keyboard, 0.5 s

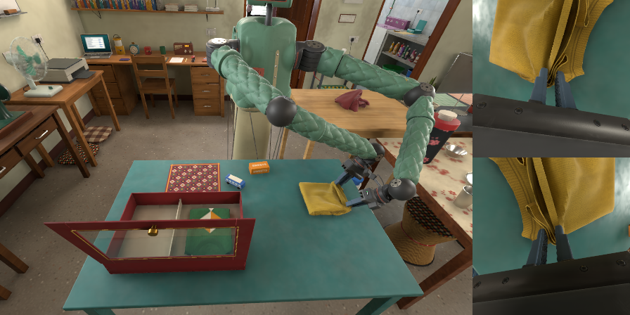R 528 774 771, -54 83 -14, -84 -55 -1, 14. L 532 774 637, -57 78 25, 82 56 12, 14. Base. Camera 813, 2 63 78, 100 -3 0

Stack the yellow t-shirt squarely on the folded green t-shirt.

R> d12 r18 w4 L> d13 r17 s5
